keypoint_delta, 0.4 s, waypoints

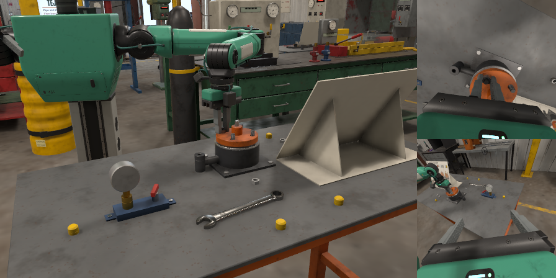R -543 90 902, 75 53 -40, -50 4 -87, 110. L 33 324 968, 0 100 -2, 81 1 59, 18. Base. Camera 426, -1 35 94, 100 2 0

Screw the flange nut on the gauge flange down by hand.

R500500500501500500501500500 L500500500498500496503500508 B500500500
